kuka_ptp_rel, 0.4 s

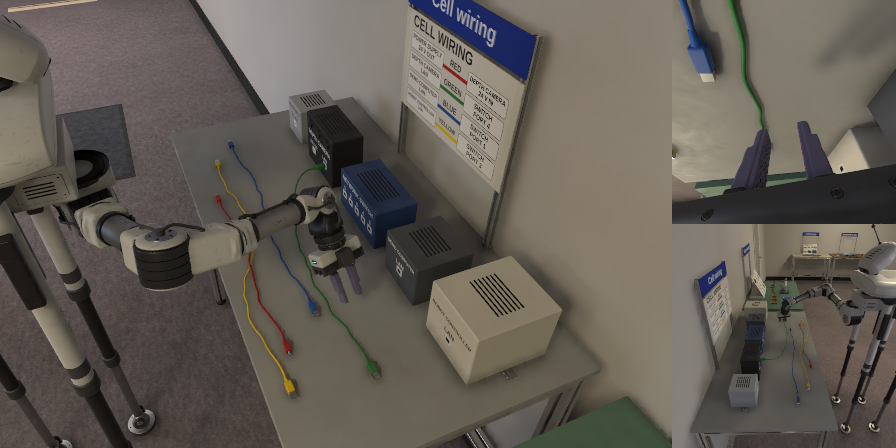R joints 75 106 -100 106 73 -84 107, 724 -299 72, 15 -48 -86, 96 28 0, 30. Torso joints 616. Base. Camera 376 -1055 999, 29 70 -66, 92 -38 0

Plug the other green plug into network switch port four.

PTP_REL {A1 2.76, A2 -1.31, A3 -2.10, A4 -10.40, A5 0.86, A6 0.46, A7 -1.85}
